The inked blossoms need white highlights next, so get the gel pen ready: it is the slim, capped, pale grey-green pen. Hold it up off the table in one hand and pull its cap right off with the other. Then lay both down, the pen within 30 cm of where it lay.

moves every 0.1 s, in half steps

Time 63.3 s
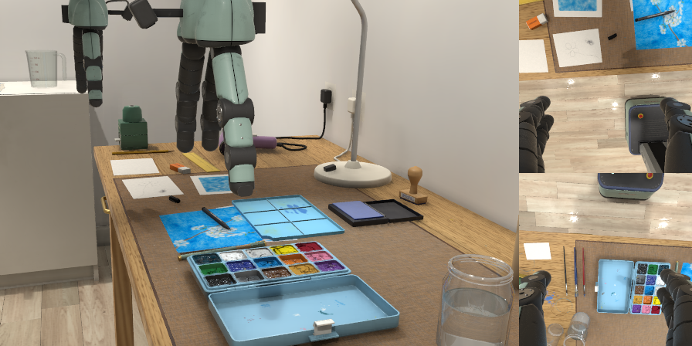C515 R486540409500600500469500595152t500408677i515590678m485590678e414451361 L419542541500600500531500405152t500592677i515409678m485409678e345442503

hold
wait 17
R500500500500502500500 L501500498
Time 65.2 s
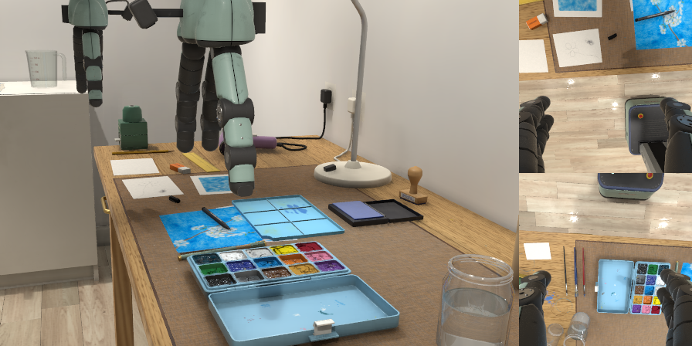C515 R486540409500600500469500595152t500408677i515590678m485590678e414451361 L419542541500600500531500405152t500592677i515409678m485409678e345442503

R499504502504512498500t500504500i500497500m500497500 L510502495501498498500t500496500i500504500m500504500
R496508505510524495500t500507500i500493500m500493500 L522504487504498498500t500493500i500508500m500508500
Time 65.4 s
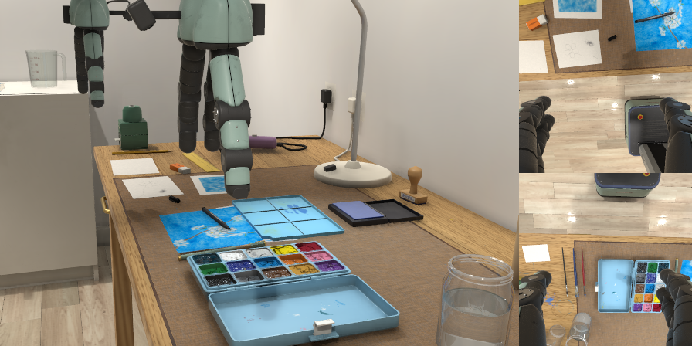C515 R486541409501600502475498597152t500410677i515588678m485588678e414450361 L420543541501600501532500405152t500590677i515412678m485412678e345442503

R495512506511532494500t500510500i500490500m500490500 L535506478505498497500t500490500i500510500m500510500
R491516511514534493500t500510500i500489500m500489500 L549510471505498497500t500489500i500510500m500510500
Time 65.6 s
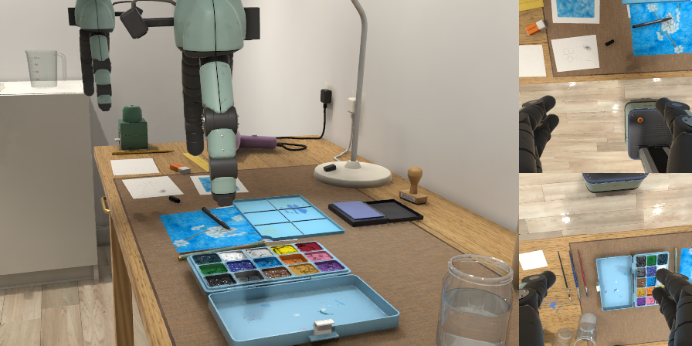C515 R485543410504600506487495599142t500417677i515581679m485581679e413449359 L425543538502600503532502405142t500583677i515419678m485419678e347442502

R490522515514536493500t500509500i500490500m500490500 L566514464505496497500t500491500i500510500m500510500
R490528518514536493500t500507500i500490500m500490500 L579516458507496495500t500493500i500511500m500511500
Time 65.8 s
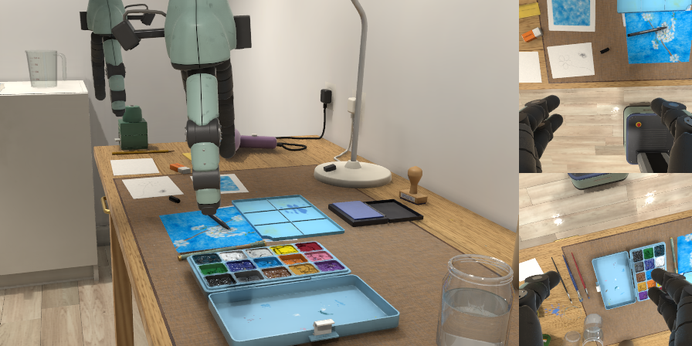C515 R484545412507599510500490600130t500423677i515575679m485575679e411447357 L432545534502600505534503406130t500577677i515425678m485425678e352444500

R489532519514536493500t500506499i500490499m500490499 L586518453507498495500t500494500i500511500m500511500
R489532519514536493500t500506499i500490499m500490499 L587520451507498495500t500494500i500511500m500511500
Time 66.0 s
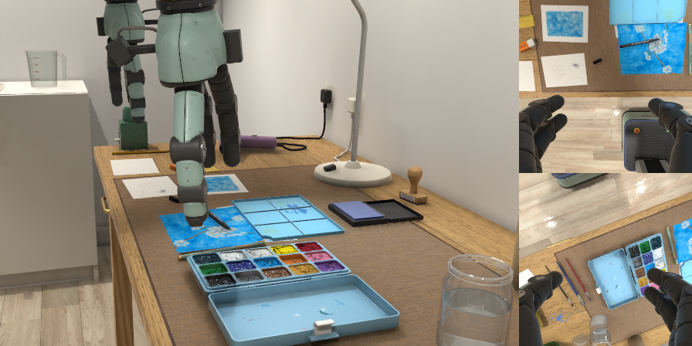C515 R483549414511598514513485598119t500426677i515568678m485568678e410446357 L442547529504600507535505406119t500574677i515432678m485432678e358446498

R487534521514536493500t500506500i500489500m500489500 L589522450507496495500t500494500i500511500m500511500
R487534521515536492500t500508500i500489500m500489500 L590524448507496495500t500493500i500511500m500511500
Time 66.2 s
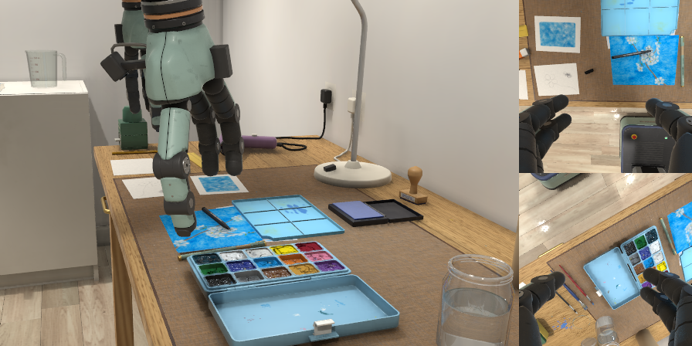C515 R482552417516597517526480595110t500430677i515562678m485562678e408444358 L451550524505599509537507407109t500570677i515438678m485438678e365450495

R487534518514536491500t500508500i500489500m500489500 L589524450507498495500t500492500i500504500m500504500
R487532521512536492500t500509500i500490500m500490500 L589524450507498495500t500492500i500504500m500504500
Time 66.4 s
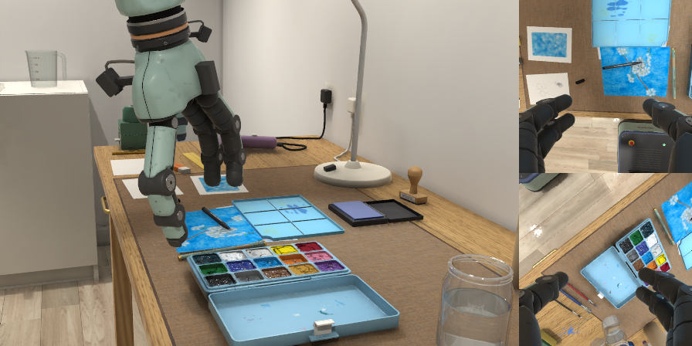C515 R481556419521596519537474589098t500435677i515556678m485556678e407443359 L461552519506599512537509408101t500565677i515442678m485442678e373454491

R487534521514536493500t500508500i500495500m500495500 L587526451507498495500t500491500
R489536519514536493500t500509500i500496500m500496500 L587530451507496495500t500501500i500503500m500503500
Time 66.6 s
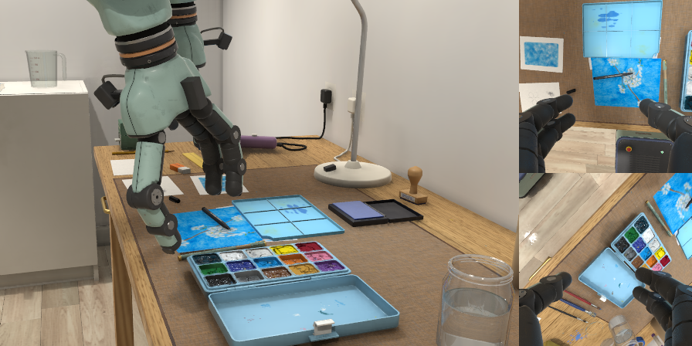C515 R480560421526594521548469582090t500440677i515552678m485552678e405443362 L470555514507599514538510408095t500560677i515443678m485443678e380460487

R490536518514536493500t500509500 L587532451505496494500t500490500i500512500m500512500
R490536518514536493500t500504500i500493500m500493500 L586534453505498494500t500500499i500501500m500501500
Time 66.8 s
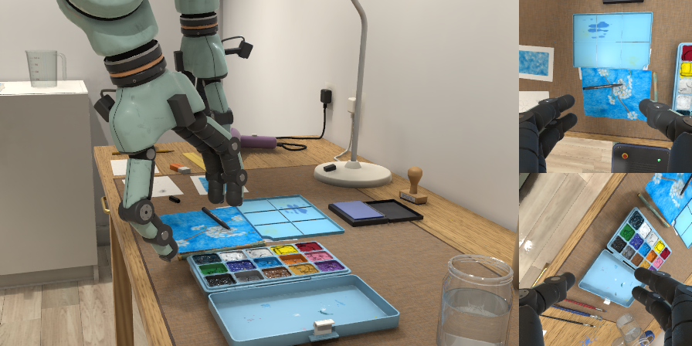C515 R479564423531593521558464573083t500446677i515551678m485551678e404442366 L479558508508598516540511409087t500558677i515449678m485449678e387467483

R490536518512536492500t500498500i500499500m500499500 L581538456507498495500t500496500
R491534516512536492500t500499500 L576540458507498495500t500501500
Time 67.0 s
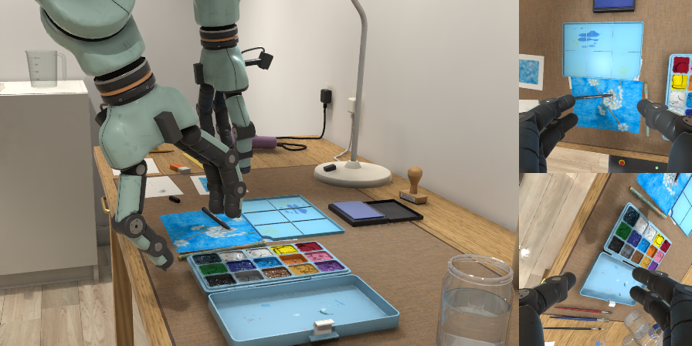C515 R478567425536591521566459563081t500445677i515548678m485548678e401443371 L488563504509598518541513410089t500558677i515446678m485446678e394475478

R493530515512536492500t500502500i500501500m500501500 L566540464507496495500t500499500
R492524512512536492500t500504500i500502500m500502500 L551540472507496495500
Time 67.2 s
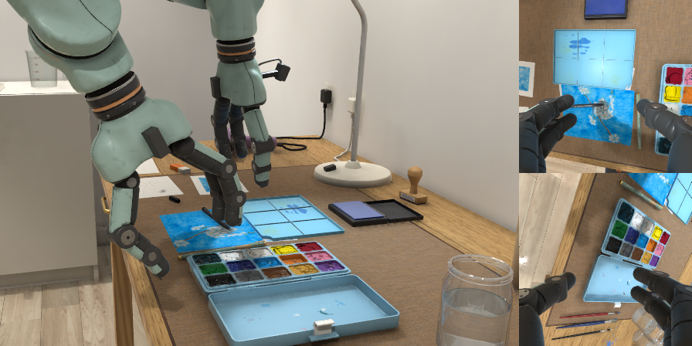C515 R478570426541589520573455551081t500446677i515549678m485549678e398443379 L494567500509597520543515411090t500557677i515445678m485445678e400485473

R494518510512536492500i500501500m500501500 L536538481507498495500
R496516507512536492500 L525534487505498494500
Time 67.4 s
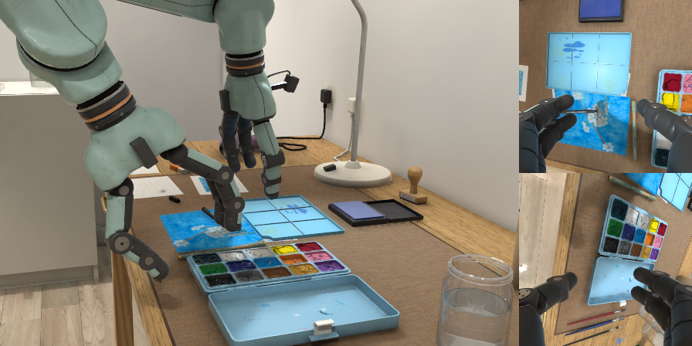C515 R477572427546587519578450539080t500448677i515550678m485550678e395444386 L497571498510597523543516411089t500557677i515445678m485445678e402492470

R498512506511530494500 L514526493504498495500
R496508505507520495500 L507518498503498497500
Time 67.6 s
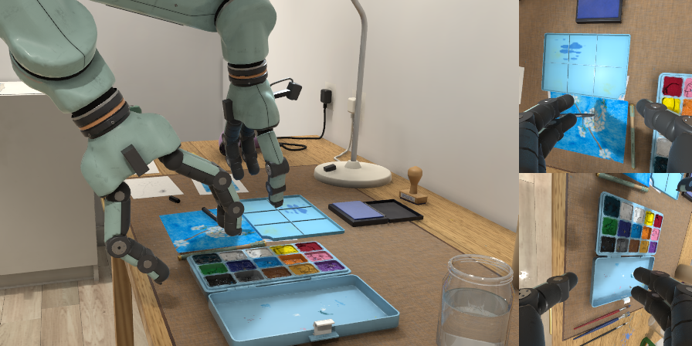C515 R477573428549585517580448529080t500448677i515550678m485550678e391446392 L499574498511596524545517412089t500557677i515445678m485445678e403494469

R499502502504510498500 L501508498
R500500500 L500502500501500498500
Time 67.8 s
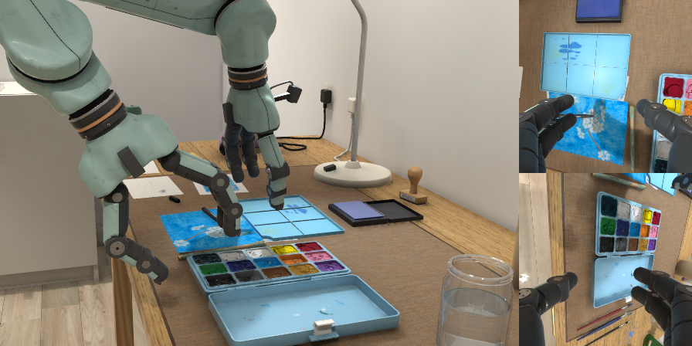C515 R477573428550585517581447526080t500448677i515550678m485550678e390446394 L499574498512596524545517412089t500557677i515445678m485445678e403494469

hold
L500500500
hold
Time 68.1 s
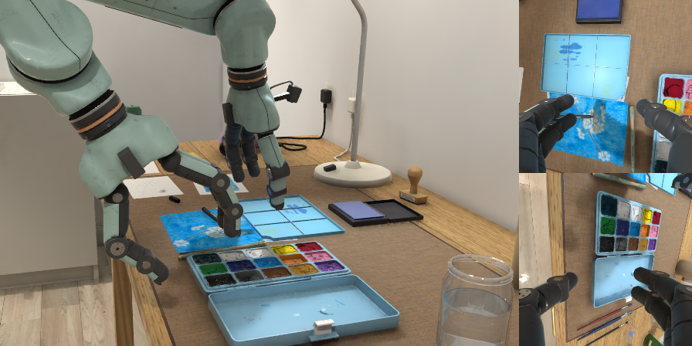C515 R477574428550585517581447526080t500448677i515550678m485550678e390446394 L499574498512596525545517412089t500557677i515445678m485445678e403494469

Rt500503500i500496500m500496500 L500506503503500500500
Rt500507496i500493495m500493495 L499516510504500501500
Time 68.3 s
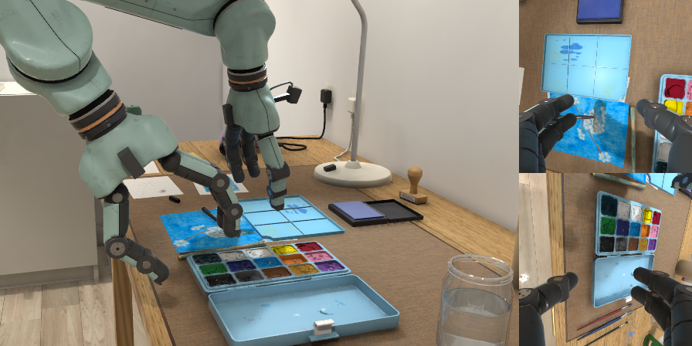C515 R477574428550585517581447526077t500449677i515549678m485549678e390446394 L499575498512596526545518412089t500557677i515445678m485445678e403494469

Rt500510491i500490490m500490490 L499532513507498501500
Rt500511486i500489485m500489485 L501548514510498501500
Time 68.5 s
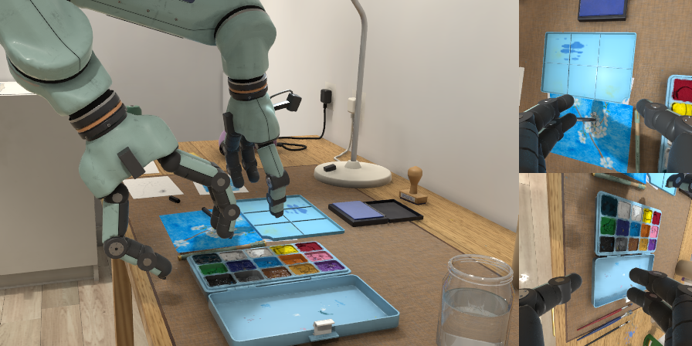C515 R477574428550585517581447526062t500457671i515541671m485541671e390446394 L499579500511595528546520413089t500557677i515445678m485445678e404496469

Rt500510485i500493489m500493489 L502554507510500501500
Rt500510496i500498501m500498501 L500552503507500501500
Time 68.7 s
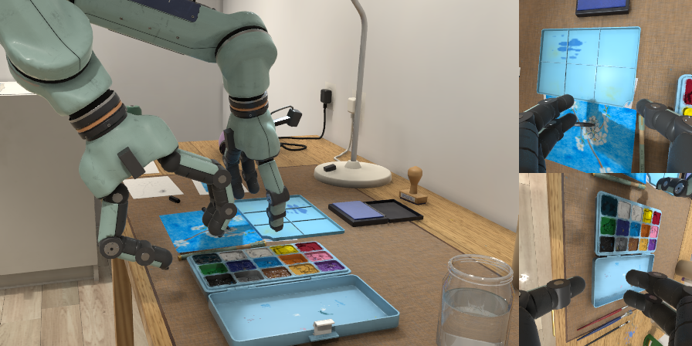C515 R477574428550585517581447526050t500463661i515536663m485536663e390446394 L499585501511594532545524414089t500557677i515445678m485445678e405500467

Rt500496505i500500499m500500499 L502540501506498500500
Rt500497502i500497496m500497496 L500528500
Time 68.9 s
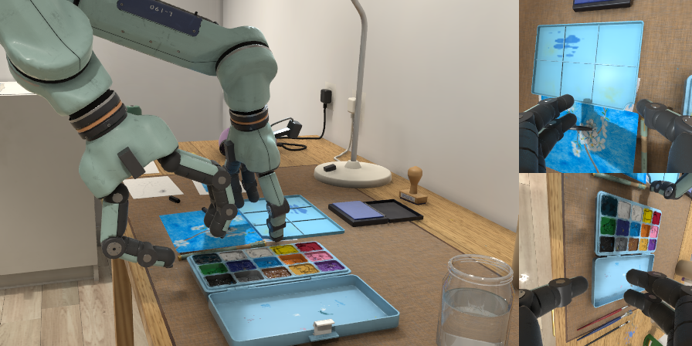C515 R477574428550585517581447526051t500463666i515536665m485536665e390446394 L499589501510594533546525415089t500557677i515445678m485445678e406503467

Rt500498496i500497493m500497493 L497516497
Rt500504493i500500499m500500499 L490506496
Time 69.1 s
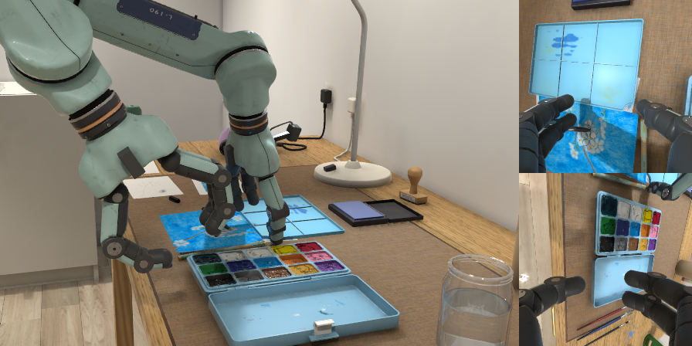C515 R477574428550585517581447526048t500463662i515533661m485533661e390446394 L499590501511594533546525415089t500556677i515445678m485445678e406503466

Rt500509496i500496499m500496499 L481506491t500501500e493466508
Rt500499500i500500499m500500499 L471504485
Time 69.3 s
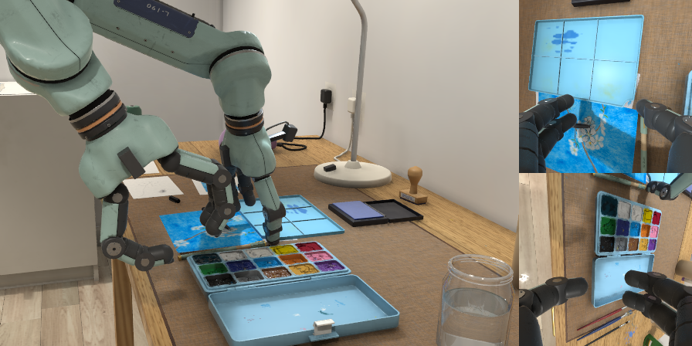C515 R477574428550585517581447526043t500467659i515533661m485533661e390446394 L497590500511594533547524415089t500556677i515445678m485445678e405499467

Rt500499500i500501500m500501500 L463504484500502503500
Rt500498499i500501499m500502499 L462504483
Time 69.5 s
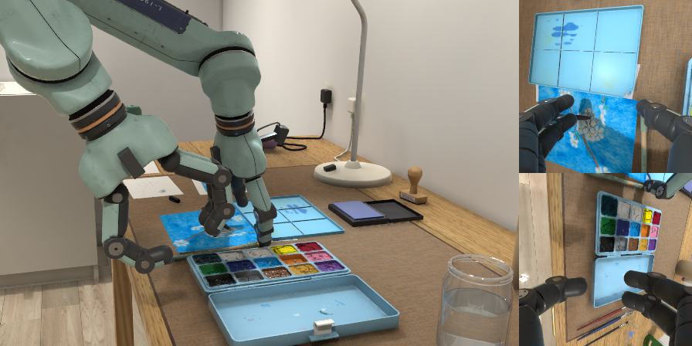C515 R477574428550585517581447526046t500465660i515533661m485533661e390446394 L493590498511594533546524415089t500556677i515445678m485445678e403493468

Ri500501500m500501500 L462504483t500502500
Rt500500499 L463504484
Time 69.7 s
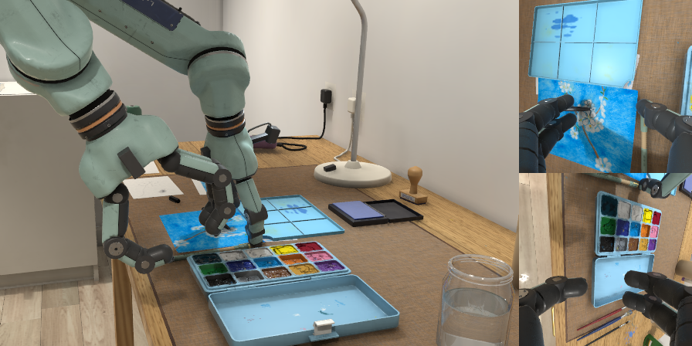C515 R477574428550585517581447526046t500465659i515533660m485534660e390446394 L489590496511594533546524415089t500557677i515445678m485445678e402488467

L469504487
L478504489
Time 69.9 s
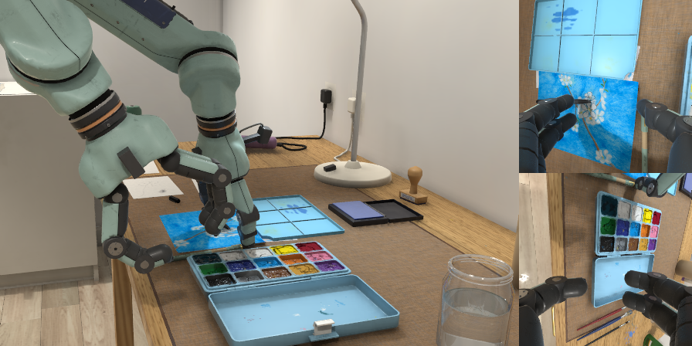C515 R477574428550585517581447526046t500465659i515534660m485534660e390446394 L487590495511594533546524415090t500557676i515445678m485445678e400484467

L487498494
L493486496
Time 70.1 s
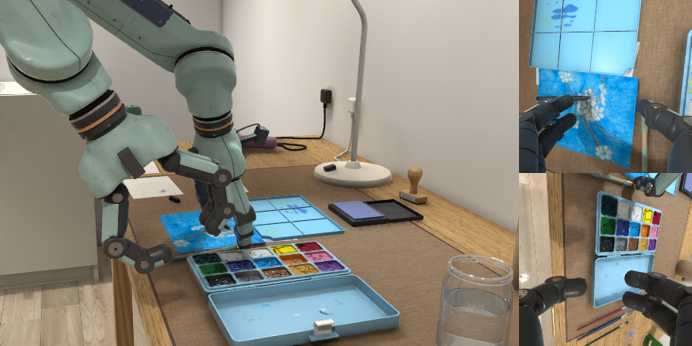C515 R477574428550585517581447526046t500465659i515534660m485534660e390446394 L485589495511594533546525415090t500558677i515445678m485445678e400482467

L494466495499500502500t500496500i500503500m500503500
L488448487492500503500t500492500i500507500m500507500
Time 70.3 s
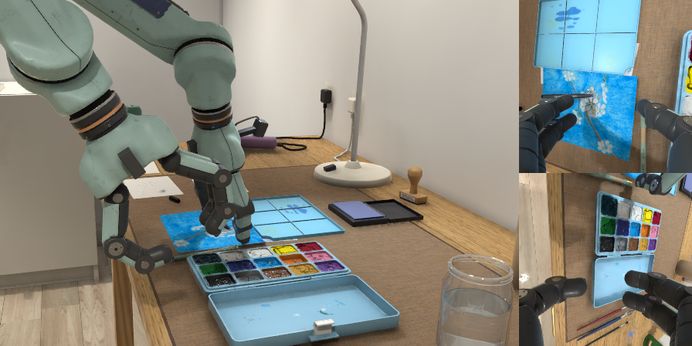C515 R477574428550585517581447526046t500465659i515534660m485534660e390446394 L485585494511594532546524414088t500556677i515446678m485446678e399480467

L475448473488502505500t500489497i500510497m500510497
L463462460483502507500t500488492i500511492m500511492
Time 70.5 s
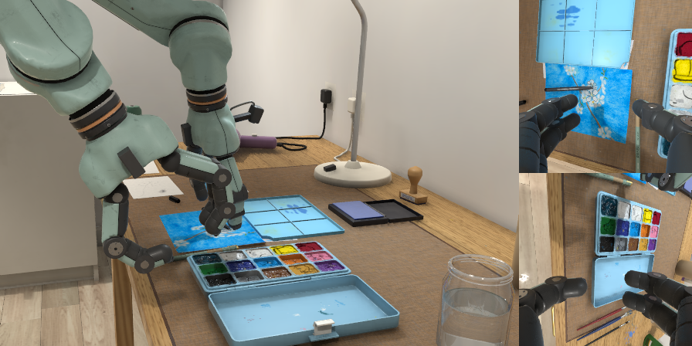C515 R477574428550585517581447526046t500465659i515534660m485534660e390446394 L482580491509596527545520413073t500549675i515453677m485453677e396475468

L453478451483502507500t500488487i500511487m500511487
L448492447483502507500t500489485i500511485m500511485
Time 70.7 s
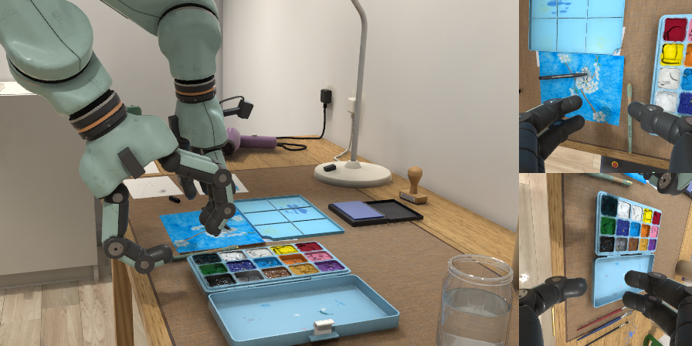C515 R477574428550585517581447526046t500465659i515534660m485534660e390446394 L476578485507598521544516411057t500541667i515461668m485461668e394470469

L448504447482502508500t500492494i500501501m500501501
L448510447481500507500t500492500i500505502m500505502
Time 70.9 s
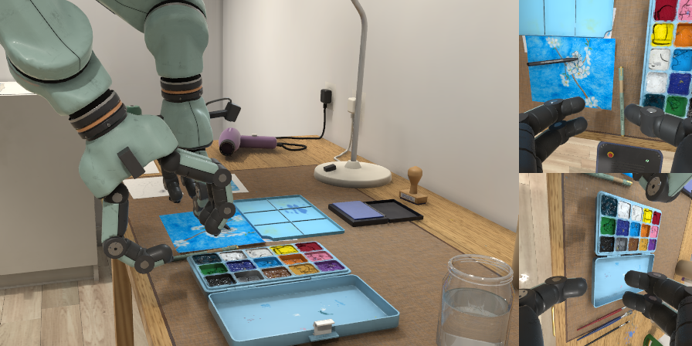C515 R477574428550585517581447526046t500465659i515534660m485534660e390446394 L471579479505599515543511410051t500535662i515462667m485462667e391467470

L451514452481500507500t500504504i500502496m500502496
L460512460482502506500t500503499i500503493m500503493
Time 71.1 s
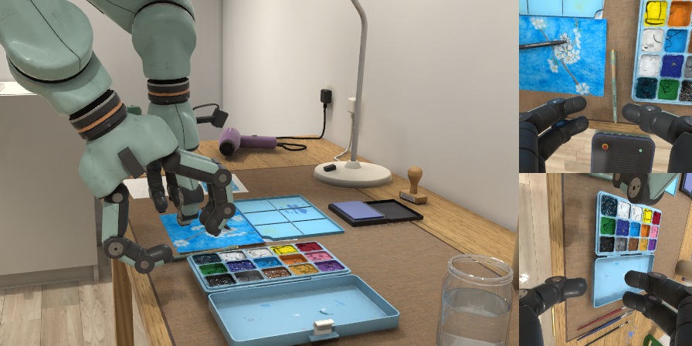C515 R477574428550585517581447526046t500465659i515534660m485534660e390446394 L466580474503600508542506410046t500535664i515467664m485467664e389464472

L471512469483502507500t500503495i500500493m500500493e491500529
L482508481488500505500t500497496i500499500m500499500
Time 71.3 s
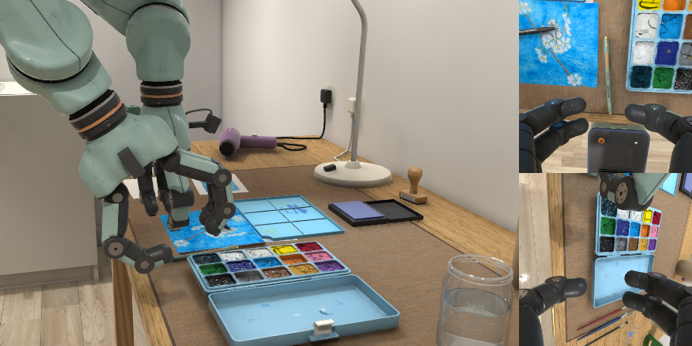C515 R477574428550585517581447526046t500465659i515534660m485534660e390446394 L463582471501600503542502409048t500537661i515466661m485466661e388464475

L489504491492500503500t500491497i500506499m500506499
Lt500500499i500501499m500501499
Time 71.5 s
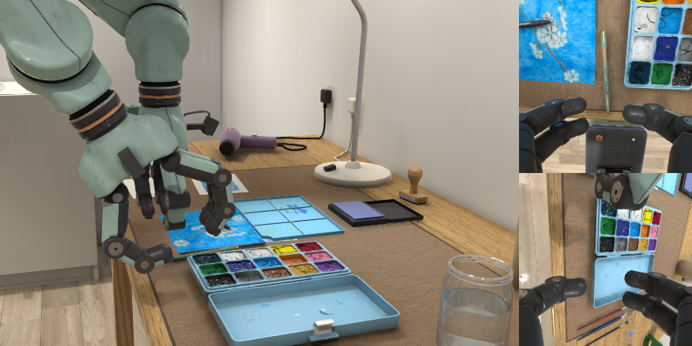C515 R477574428550585517581447526046t500465659i515534660m485534660e390446394 L462582470500600501542500409042t500532659i515468661m485468661e388464476

L498500499t500500501i500502499m500502499
Lt500500499i500501499m500501499
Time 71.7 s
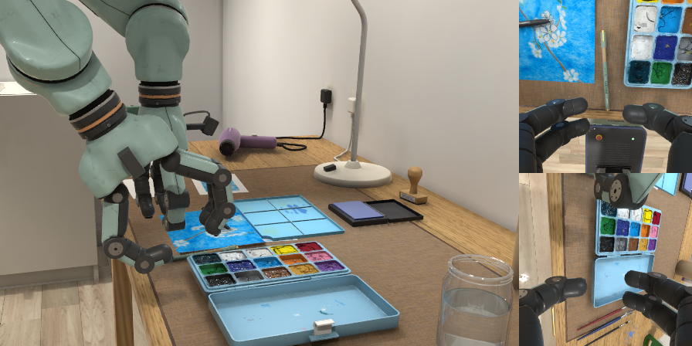C515 R477574428550585517581447526046t500465659i515534660m485534660e390446394 L462582470500600500542500409043t500534660i515468660m485468660e388464476

Lt500501500i500498500m500498500
L500502500t500496499i500502500m500502500
L500514500t500494500i500505500m500505500
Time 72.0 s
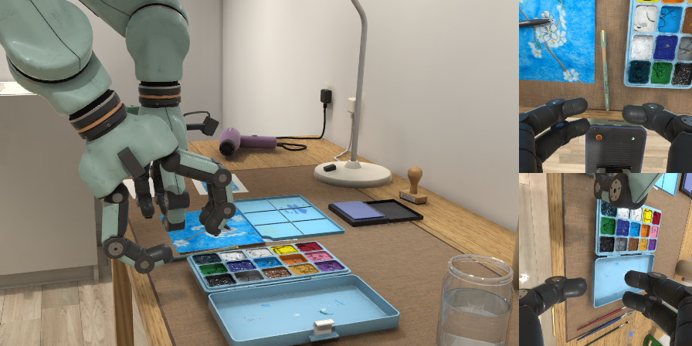C515 R477574428550585517581447526046t500465659i515534660m485534660e390446394 L462582470500600500541500409043t500533659i515468660m485468660e388464476

L501530498i500508500m500508500
L501546498i500505500m500505500
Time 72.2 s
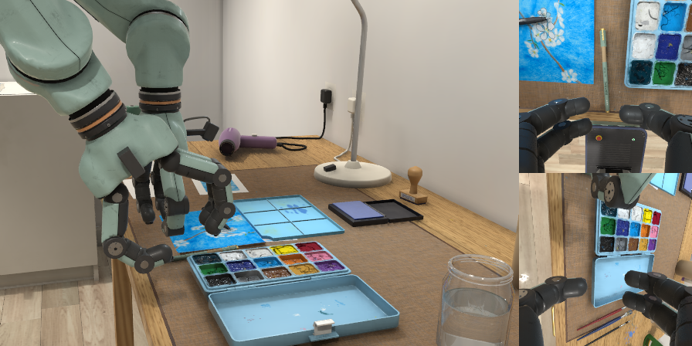C515 R477574428550585517581447526046t500465659i515534660m485534660e390446394 L462585470500600500541500409033t500528659i515472660m485472660e389466476

L502554501500502500500t500498500i500505500m500505500
L500552500t500498500i500504500m500504500
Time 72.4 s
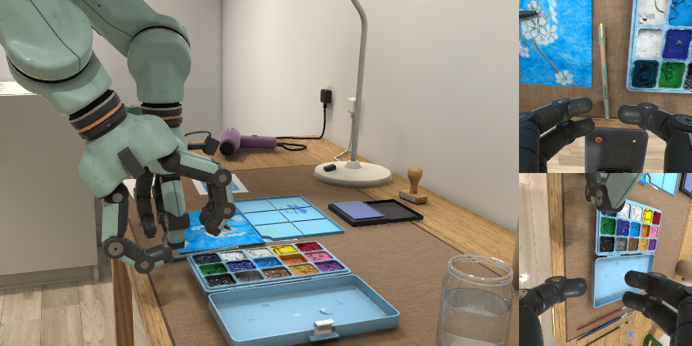C515 R477574428550585517581447526046t500465659i515534660m485534660e390446394 L462591470500600500541500409030t500527659i515475660m485475660e391469476

L500542500t500498500
L500530500t500497500
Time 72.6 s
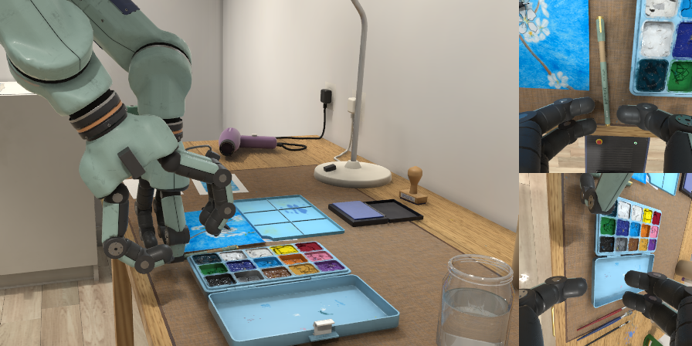C515 R477574428550585517581447526046t500465659i515534660m485534660e390446394 L462596470500600500541500409026t500526659i515478660m485478660e393472476

L500520500t500498498i500502499m500502499
L500514500t500500499i500501500m500501500
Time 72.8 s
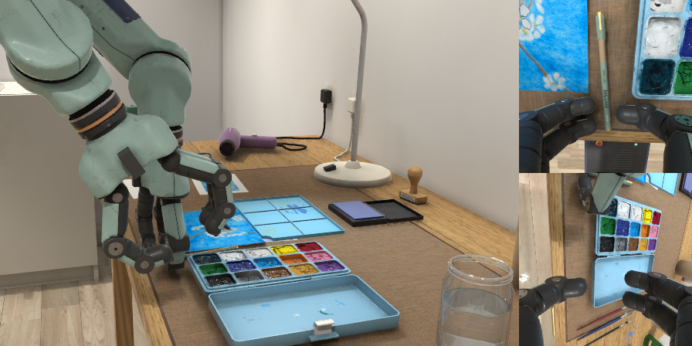C515 R477574428550585517581447526046t500465659i515534660m485534660e390446394 L463598470500600500541500409024t500524659i515478660m485478660e393473476

L500508500t500500499
L500506500t500497499i500502499m500502499
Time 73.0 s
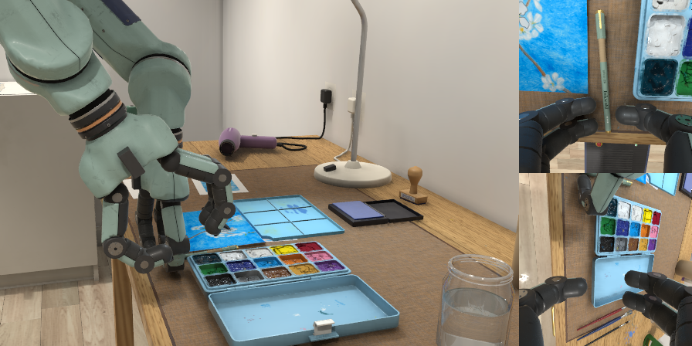C515 R477574428550585517580447526046t500465659i515534660m485534660e390446394 L462598470500600500541500409023t500524658i515479660m485479660e393473476

Lt500496499i500503499m500503499
hold
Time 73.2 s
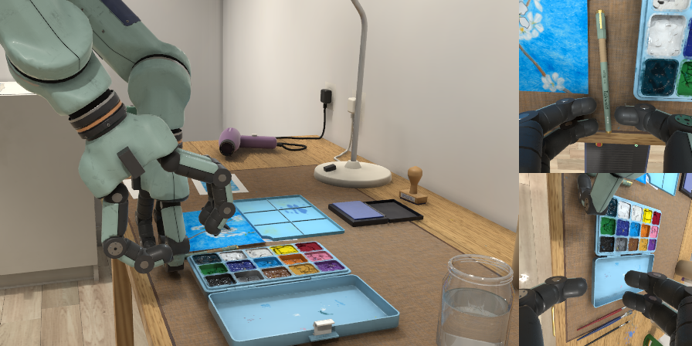C515 R477574428550585517580447526046t500465659i515534660m485534660e390446394 L462599470500600501541500409020t500522657i515480659m485480659e394473476

hold
Lt500500501i500500501m500500501
Lt500501501i500499501m500499501
L498500499i500498501m500498501
Lt500499500i500502500m500502500
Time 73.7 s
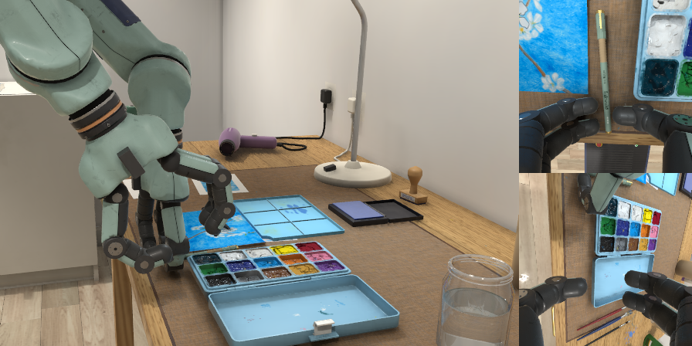C515 R477574428550585517581447526046t500465659i515534660m485534660e390446394 L462599470500600500541500409017t500521657i515481659m485481659e393473476

Lt500497500i500503500m500503500
L500498500
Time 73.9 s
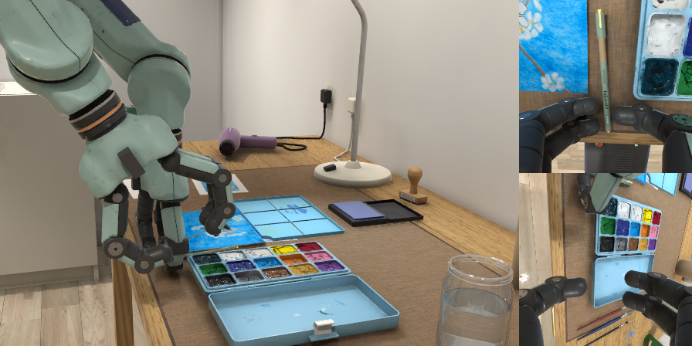C515 R477574428550585517581447526046t500465659i515534660m485534660e390446394 L462599470500600500541500409014t500519657i515483659m485483659e393473476

L501490498i500503500m500503500
Rt500502500i500496500m500496500 L501484498t500498500i500503500m500503500
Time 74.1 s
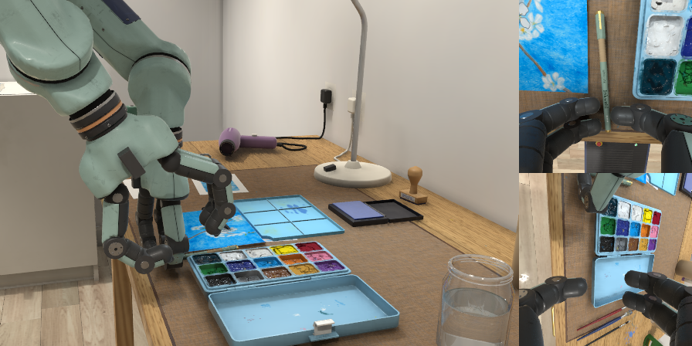C515 R477574428550585517581447526046t500465659i515534660m485534660e390446394 L463597470500600500541500409011t500518657i515484659m485484659e393473476

Rt500506500i500495500m500495500 L500482500t500498500m500503500
Rt500509500i500495500m500495500 L499480502t500501501i500499501m500499501
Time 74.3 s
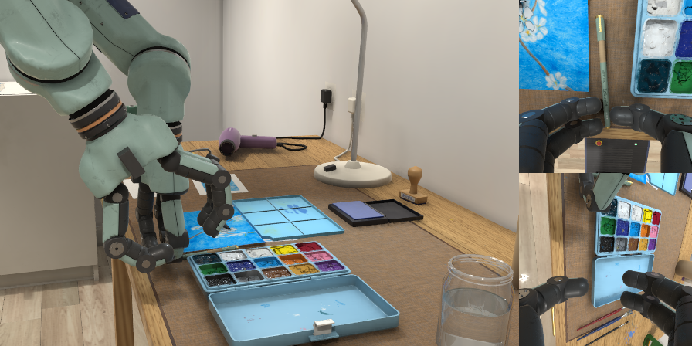C515 R477574428550585517581447526039t500468659i515530660m485530660e390446394 L463596470500600500541500409008t500517657i515486659m485486659e393472476

Rt500506500i500495500m500495500 L500474500t500498501i500502501m500502501
Rt500504500i500495500m500495500 L500466500499506502500t500496501i500503501m500503501
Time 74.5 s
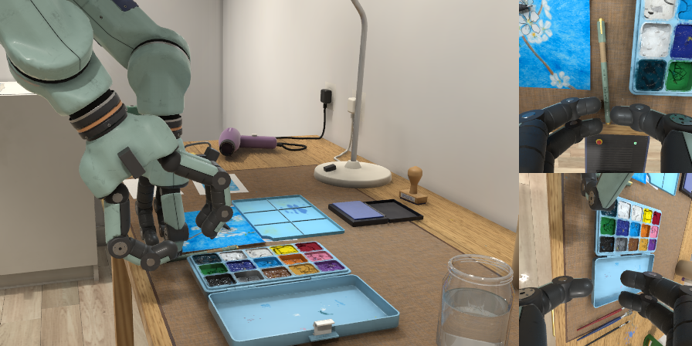C515 R477574428550585517581447526033t500473659i515528660m485528660e390446394 L462593470500600500540500408008t500517658i515486660m485486659e392470476

Rt500498500i500499500m500499500 L500460503496516502500i500504501m500504501
Ri500499500m500499500 L499474504496514502500t500496500i500504500m500504500
